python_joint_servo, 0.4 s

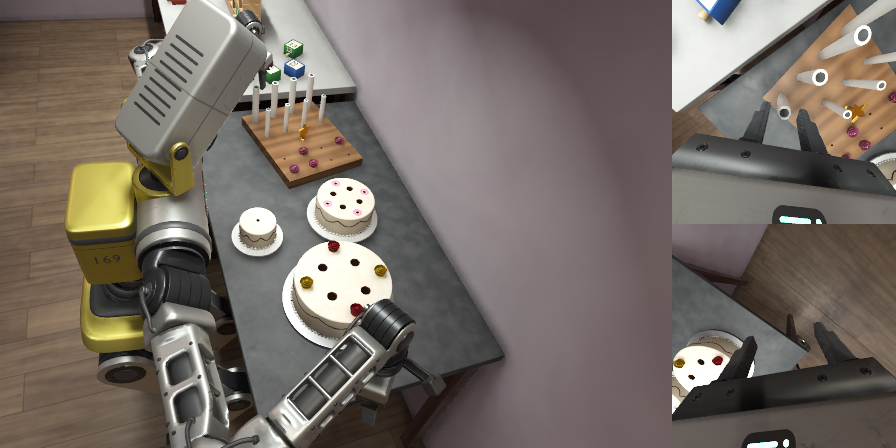R joints 145 83 -125 114 -83 102 -115, 360 -404 269, 12 -8 -99, -57 -82 0, 80. L joints 119 104 -107 87 -104 92 -148, 299 650 178, 13 16 -98, 76 -65 0, 38. Torso joints 343. Base. Camera 105 -681 1062, 26 62 -74, 96 -23 14
right.servo_j([2.531, 1.446, -2.180, 1.997, -1.456, 1.779, -2.011])
right.gripper.move(0.080)
left.servo_j([2.085, 1.813, -1.859, 1.514, -1.819, 1.598, -2.582])
left.gripper.move(0.038)
torso.move(0.343)
base.move(0.000, 0.000, 0.000)

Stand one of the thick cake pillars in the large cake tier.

left.servo_j([2.060, 1.820, -1.892, 1.521, -1.812, 1.542, -2.568])
